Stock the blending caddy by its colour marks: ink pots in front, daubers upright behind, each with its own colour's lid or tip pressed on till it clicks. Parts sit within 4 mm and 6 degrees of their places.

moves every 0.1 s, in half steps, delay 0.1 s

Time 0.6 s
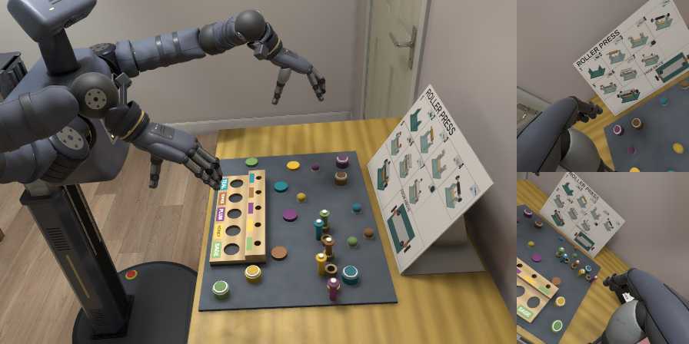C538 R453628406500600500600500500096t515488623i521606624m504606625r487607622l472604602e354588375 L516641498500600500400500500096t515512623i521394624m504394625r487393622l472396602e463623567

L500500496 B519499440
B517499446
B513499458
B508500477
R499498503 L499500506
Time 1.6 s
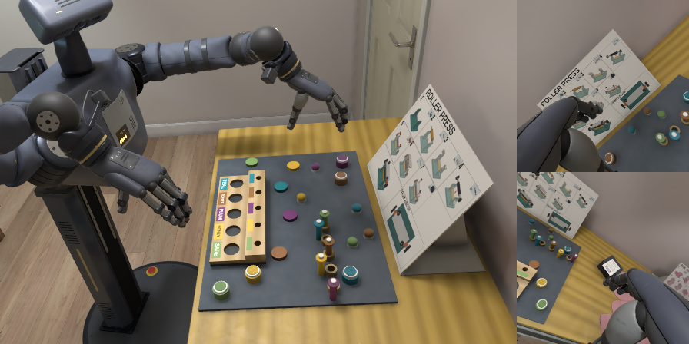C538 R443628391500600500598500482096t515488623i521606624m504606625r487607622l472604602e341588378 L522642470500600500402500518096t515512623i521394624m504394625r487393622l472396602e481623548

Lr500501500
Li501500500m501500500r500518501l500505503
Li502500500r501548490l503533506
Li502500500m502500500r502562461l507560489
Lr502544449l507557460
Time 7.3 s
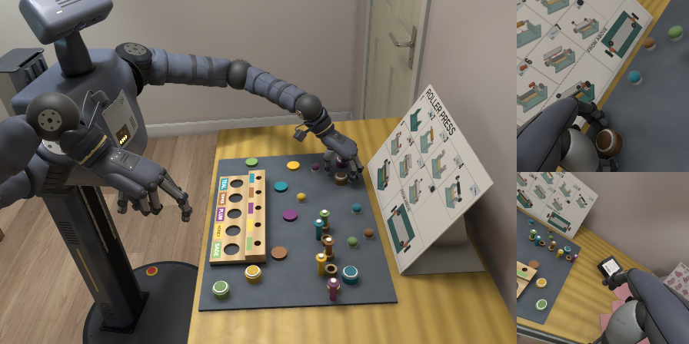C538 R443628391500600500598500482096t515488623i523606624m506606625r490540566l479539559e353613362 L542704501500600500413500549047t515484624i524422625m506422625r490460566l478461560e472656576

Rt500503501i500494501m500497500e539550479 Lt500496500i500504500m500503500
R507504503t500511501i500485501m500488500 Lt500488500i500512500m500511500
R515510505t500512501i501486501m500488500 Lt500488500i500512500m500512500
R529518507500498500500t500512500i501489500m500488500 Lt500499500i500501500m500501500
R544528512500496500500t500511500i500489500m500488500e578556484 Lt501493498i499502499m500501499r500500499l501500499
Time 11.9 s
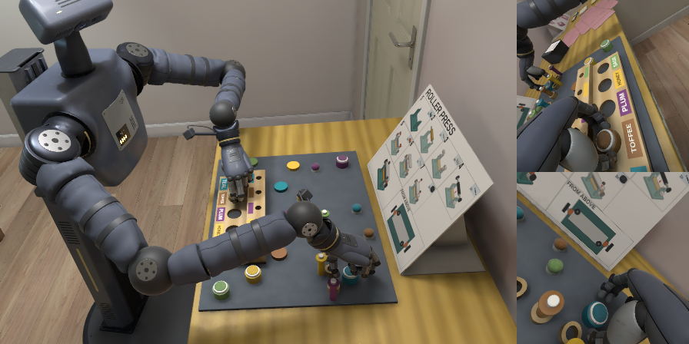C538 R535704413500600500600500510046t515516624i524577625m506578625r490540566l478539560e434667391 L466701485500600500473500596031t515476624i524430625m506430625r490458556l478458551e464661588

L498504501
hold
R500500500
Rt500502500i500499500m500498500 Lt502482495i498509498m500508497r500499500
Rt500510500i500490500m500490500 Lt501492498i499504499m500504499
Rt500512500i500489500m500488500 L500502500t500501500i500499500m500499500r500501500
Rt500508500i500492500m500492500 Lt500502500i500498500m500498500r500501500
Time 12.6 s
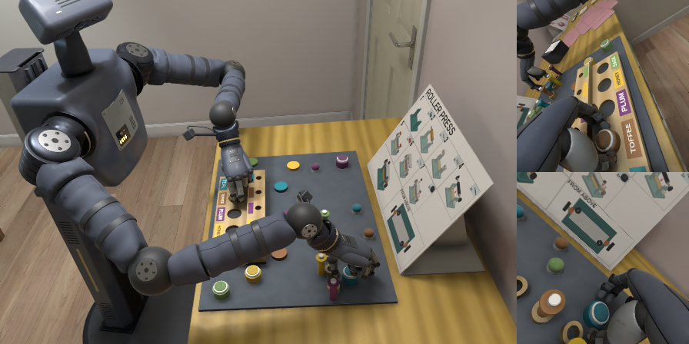C538 R535704413500600500600500510036t515521624i524572625m506572626r490540566l478539560e434668391 L466702485500600500473500596032t515477624i524430625m506430625r490457556l478458551e464661588

Rt500505499i499499500m500499499r500500499l500500499 L500500500t500503500i500497500m500497500
Rt501513496i499496498m500496497r500500497l501500497 L500496500t500503500i500496500m500496500
Rt502520494i499493497m500493496 L500490500t500506500i500495500m500495500r500501502l500501502
Rt502518495i499491498m500492497r500500497 L501478502r500501506l500501503
Rt501518496i499489498m500490497r500500497l501500497 L502466503500498500500e510476501
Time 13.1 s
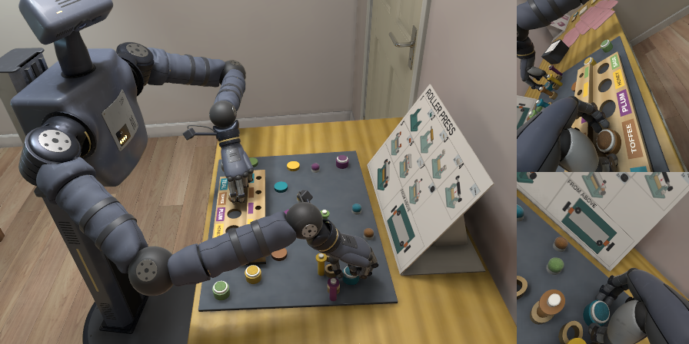C538 R535705413500600500600500510031t515525624i524571625m506570625r490540564l479539557e434668391 L466700485500600500473500596043t515482624i524424625m506424625r490459558l478459552e465660588

R500490500r500500497 L514460507500494500500i500499500l501502504
R500478500r500500497 L530456513500490500500r500500502
R499456503500498500500r500500497l500500498 L545460521500484500500r500500502l501501503
R494434506 L555468526500480500500r500500502
R479426526500492500500t502519495i498491498r500501497l500500498 L562478529500478500500r500500502l500500502
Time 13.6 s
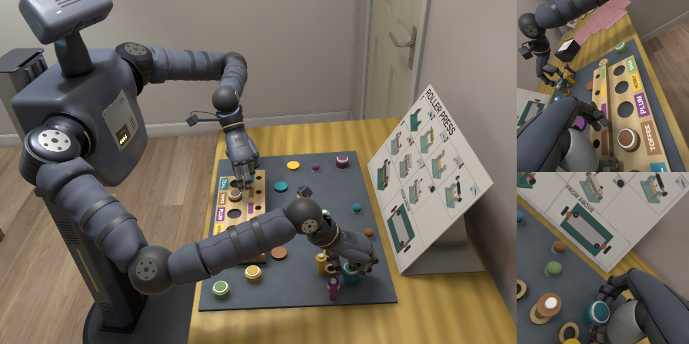C538 R534698413500600500599500510031t515524624i524570625m506569625r490540559l479540554e435664390 L474690488500600500464500593047t515484624i524423625m506423625r490460564l479461557e466653591

R460432552500480500500 L566486531500478500500r500500502
R445446570500474500500 L566490531500478500500l500500502
R439462578500470500500r499501499l500501499e492496488 L567494530500478500500
R437476582499468503500 L567496530500476500500
R435482583501468502500 L567500530500476500500
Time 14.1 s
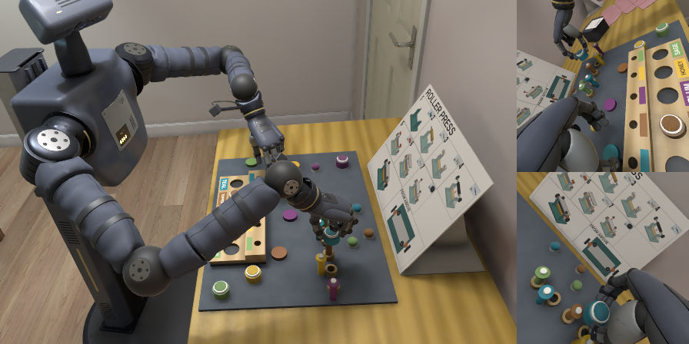C538 R522683430501600500595499531031t515524624i523570625m506569625r490541557l479540552e433663387 L492686497500600500445500584047t515484624i524423625m506423625r490460566l478461560e464650595

R435488586501468502500r500502499l500501499 L566502531502476499500
R432494586501468502500 L566504531502478499500
R433498587501468502500 L567504530499478498500
R435500586501468502500 L566506528499476498500
R435502586500468500500 L565510529500476500500e505492497
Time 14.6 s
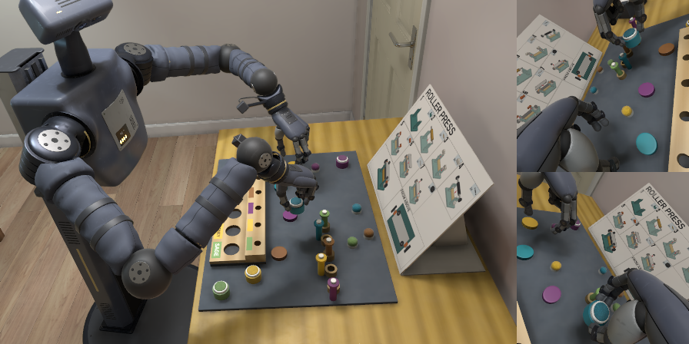C538 R503680453500600500582500558031t515524624i523570625m506569625r490543556l478541551e433666389 L511687505500600500428500569047t515484624i524423625m506423625r490460566l478461560e464650596

R433506584500468500500 L565510529502478499500e506496494
R433508584501468502500 L566510531502478499500e506500491
R435510583501468502500 L565514529500478500500
R436516585501468502500 L565514529499478498500
R435520583500470500500 L565516529499478498500
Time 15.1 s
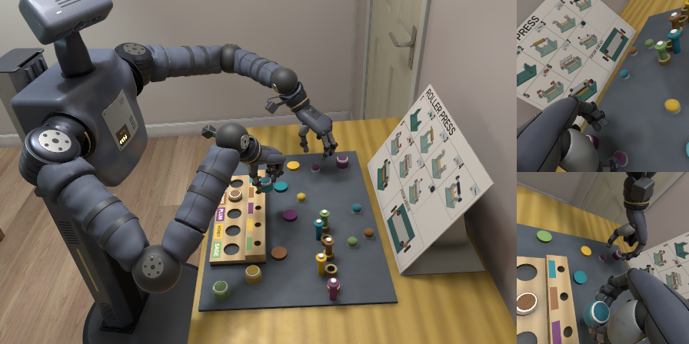C538 R485682476500600500561500580031t515524624i523570625m506569625r490543556l478541551e436671397 L529690513499600500415500552047t515484624i524423625m506423625r490460566l478461560e466650593

R436528581500470500500 L561520527502478499500
R439534578501470502500 L557520525502480499500
R447542568501474502500 L546522520500482500500
R457550555500480500500 L535520517499486498500
R473546535500488500500 L521518510501492497500
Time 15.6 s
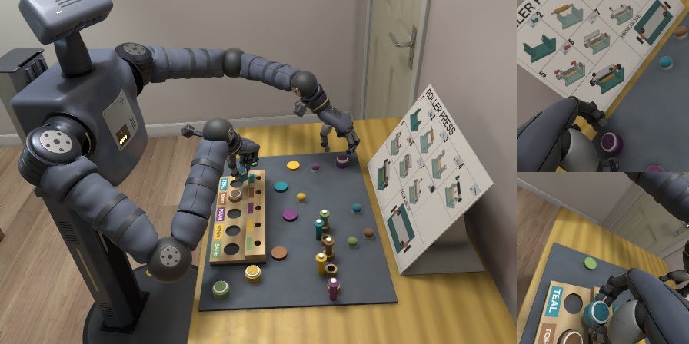C538 R469692497500600500537501593031t515524624i523570625m506569625r490543556l478541551e437678407 L544696520499600500407499535047t515484624i524423625m506423625r490460566l478461560e468652588

R487534516502494499500 L511512505
R496520505t501519495m500492498 L504508502
hold
L500500500
hold
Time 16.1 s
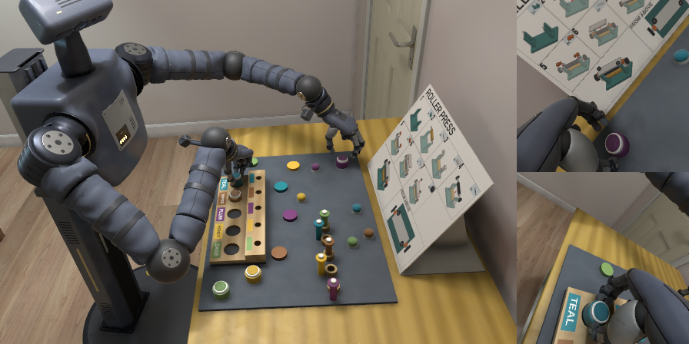C538 R467698501500600500533500594031t515524624i523570625m506570625r490543556l478541551e436680408 L547699521500600500406500533047t515484624i524423625m506423625r490460566l478461560e468653588

hold
L499502498
R500502500 L498504497
R500504500 L498508497
R498506501 L497510499
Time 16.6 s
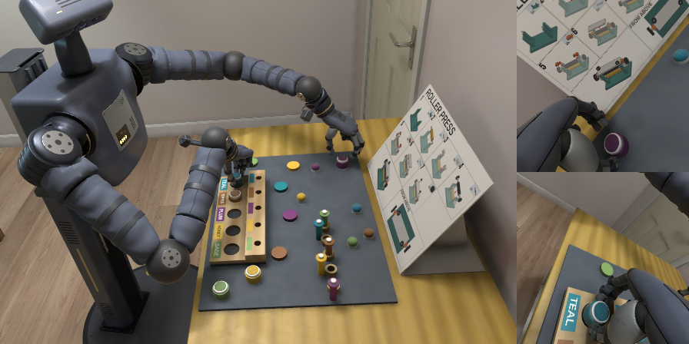C538 R467699501500600500533500594031t515524624i523570625m506570625r490543556l478541551e435680408 L546699521500600500406500533047t515484624i524423625m506423625r490460566l478461560e468653588

R500506500 L497512499
R500504500 L500512500
R500504500 L500510500
R500506500 L500510500
R500506500 L499510498
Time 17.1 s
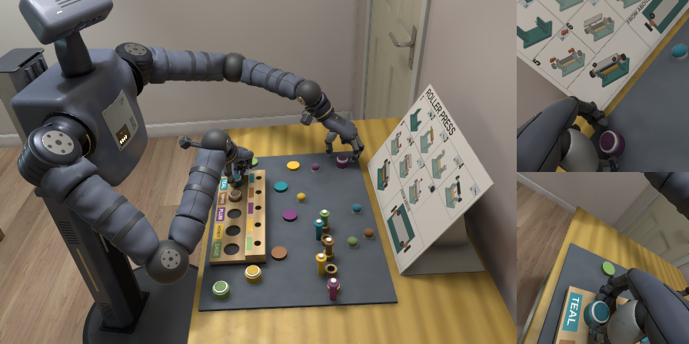C538 R467700501500600500533500594031t515524624i523570625m506570625r490543556l478541551e435681408 L546703521500600500406500533047t515484624i524423625m506423625r490460566l478461560e467654587

R500506500 L499510498
R500508500 L500508500
R500506500 L500506500
L500502500
hold
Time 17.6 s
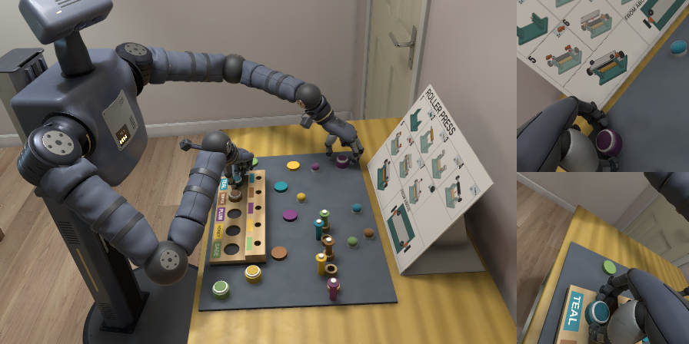C538 R467702501501600500533500594031t515524624i523570625m506570625r490543556l478541551e434682408 L546705521500600500406500533047t515484624i524423625m506423625r490460566l478461560e467655587

hold
Rt501513497i500494499m500495499 Lt500494500i500505500m500505500
Rt500503500i500499500m500499500 Lt500488500i500511500m500511500
R499500498t500499500i500501500m500501500 Li500512500m500511500
R499498498t500498500i499502500m500502500 Lt500499500i500501500m500501500
R500492500t500497500i500503500m500503500 Lt501493498i499501499m500501499r500500499l501500498
R500482500t500495500i500505500m500506500r500500501l500500501 Lt502484496i499504498m500504497r500500497l501500497
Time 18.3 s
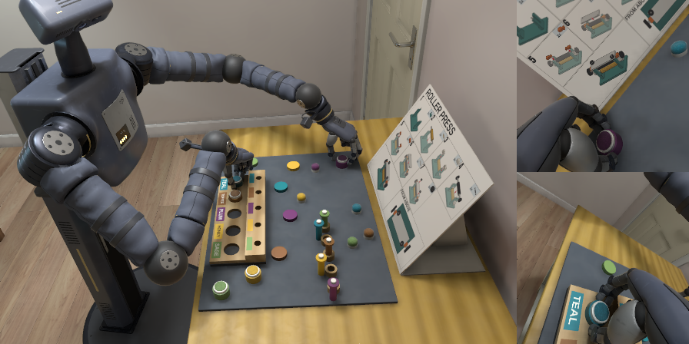C538 R467701501500600500533500594035t515522624i523572625m506572626r490543556l478541551e435681408 L546704521500600500406500533034t515479624i524430626m506429625r490460566l478461560e467655587

R498466494t500494500i500505500m500506500r500498504l500499503 Lt502481495i499508498m500507497
R498454482t500496500r500499503 L499498498t501484496m500508497r500500497l501500497
R497452459498502501500r500498506l501498505 L495490496t501483496i499510498m499510498r500500497
R497456437500506500500r500499505l500500503 L487478492500504500500l501499498
R494468422500508500500r500500504l500500503 L468468480500510500500r500500497l500500498e499482513
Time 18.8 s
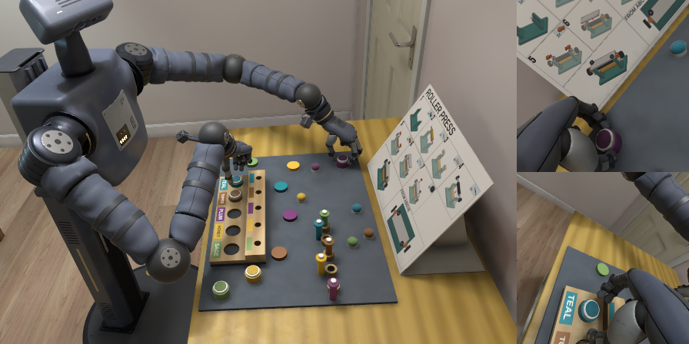C538 R466691494500600500535500594047t515516624i523578625m506578626r490541561l478540555e435676402 L545703520500600500406500534031t515476624i524430625m506430625r490460561l479461556e467655588

R492478415501506502500r500500502l500500502 L446462466500518500500
R492486412501506502500r500500502 L430462455500524500500r500499497l500500498
R495492412498506501500l501500502 L420466447500528500500
R495498412498508501500r500500502 L416470445501530502500
R495500412500508500500l501500501 L413474445499530503500t501482495r500499498l500499499
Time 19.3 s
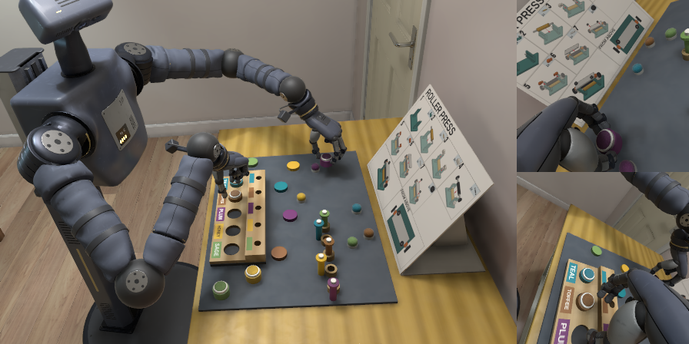C538 R465686471500600500541500591047t515516624i523578625m506578626r490540565l479540559e422671383 L528694509501600500415501552031t515476624i524430625m506430625r490459558l479461553e466652591

R495502412500506500500l500499501 L412476443498530501500
R493504413498506501500 L412478443500530500500
R493508413498508501500 L412482443501530502500r499499499l500499499e511492488
R495510412500508500500 L412484443501532502500
R495512412500506500500 L412486443498532501500
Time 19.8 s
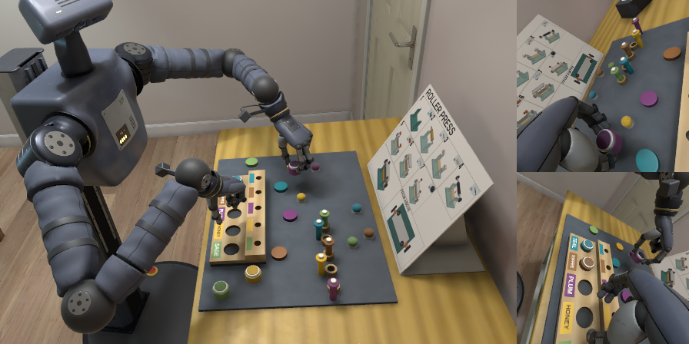C538 R463688447500600500547500588047t515516624i523578625m506578626r490540566l478539560e401664368 L504688494501600500433500574031t515476624i524430625m506430625r490458556l478459551e468651588

R495512412500506500500 L410490444498530501500
R496514414500508500500 L410496444500530500500
R494516415500508500500 L412500443500532500500
R496520417500506500500 L412510443501530502500
R495524420498506501500 L416522445501528502500
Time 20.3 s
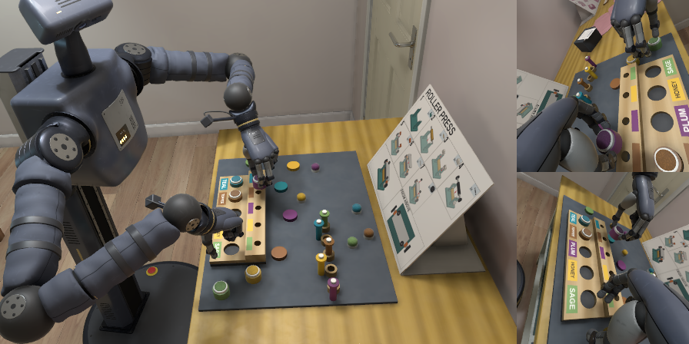C538 R462691423500600500553500585047t515516624i523578625m506578626r490540566l478539560e383652360 L480686478501600500458500591031t515476624i524430625m506430625r489458556l478459551e472654577

R495524431498506501500 L433540456498524501500
R496524447 L454550470498516501500
R499520469500502500500 L477544487500508500500
R500516486 L493532497
R498510494 L500518500
